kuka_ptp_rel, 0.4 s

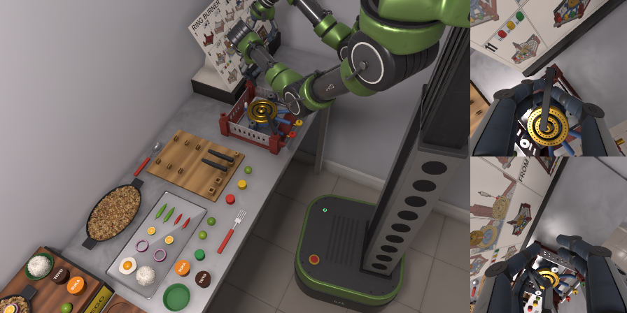R joints 25 6 114 28 -89 140, 507 -361 1071, 2 0 -100, -93 -37 -2, 25, tips 0 -21 145, 12 21 146, -12 21 147. L joints -41 32 65 34 -92 73, 518 -220 1005, 25 -11 -96, -80 -58 -14, 6, tips 0 11 144, 12 -12 146, -12 -12 146. Torso joints 786. Base. Camera 134 847 2011, 26 -54 -80, -95 -31 -9

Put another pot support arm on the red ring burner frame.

R: GRIP(25.8)
L: PTP_REL {A1 -0.19, A2 0.71, A3 -1.13, A4 -0.35, A5 -0.16, A6 0.63}
L: GRIP(0.0)
